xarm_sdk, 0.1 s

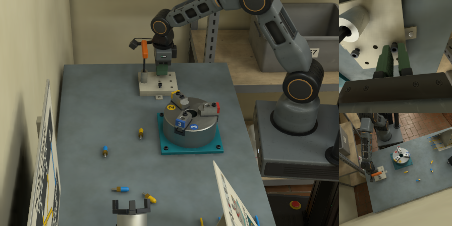R 512 -158 45, 0 0 -100, 13 -99 0, 13. Base. Camera 469 1470 1162, 0 -78 -63, -100 -4 5
arm.set_servo_cartesian([512.1, -157.8, 44.6, 180.0, 0.0, 7.5])
arm.set_gripper_position(115)
base.move(0.0, 0.0, 0.0)

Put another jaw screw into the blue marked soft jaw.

arm.set_gripper_position(1)
base.move(0.1, 0.0, 0.0)
